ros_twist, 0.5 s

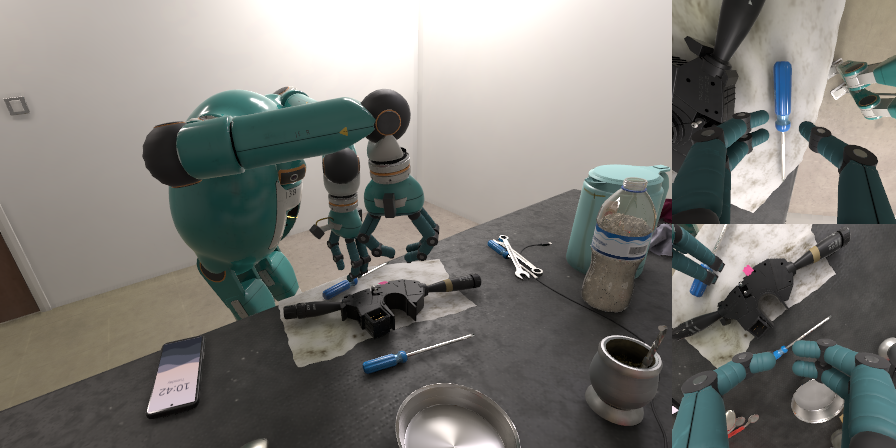R 508 -425 168, 8 10 -99, 100 1 8, 16, tips 0 -17 129, 12 16 130, -12 16 131. L 374 -290 49, -1 0 -100, -78 63 1, 33, tips 0 25 145, 12 -24 146, -12 -24 146. Camera 582 -973 493, -28 86 -42, 96 28 -8

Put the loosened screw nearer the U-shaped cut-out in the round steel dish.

right_twist: {linear: {x: 0.000, y: 0.000, z: 0.000}, angular: {x: 0.00, y: 0.00, z: 0.00}}
right_gripper: {position: 0.016}
right_thumb: {thumb_x: 0.000, thumb_y: 0.000, thumb_z: 0.000}
right_index: {index_x: 0.000, index_y: 0.000, index_z: 0.000}
right_middle: {middle_x: 0.000, middle_y: 0.000, middle_z: 0.000}
left_twist: {linear: {x: 0.010, y: 0.015, z: 0.054}, angular: {x: -0.01, y: 0.00, z: 0.00}}
left_gripper: {position: 0.026}
left_thumb: {thumb_x: 0.000, thumb_y: -0.009, thumb_z: 0.000}
left_index: {index_x: 0.000, index_y: 0.006, index_z: 0.000}
left_middle: {middle_x: 0.000, middle_y: 0.008, middle_z: 0.000}
